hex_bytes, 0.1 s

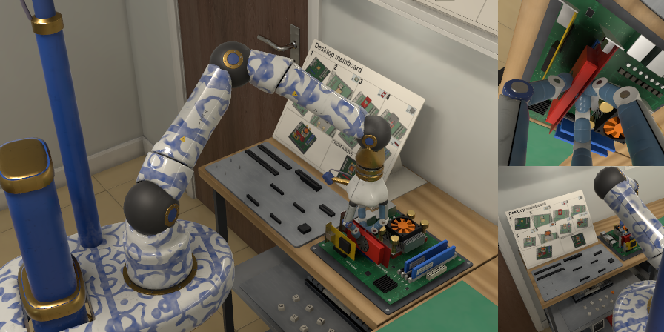R 214 1133 1354, -4 100 -4, 81 6 58, 7, tips 0 -18 145, 4 6 145, -6 6 142. Base. Camera 1212, -2 57 82, 100 4 0

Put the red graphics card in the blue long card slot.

8017FF808800800800CEE800800800800800800800800800800800800
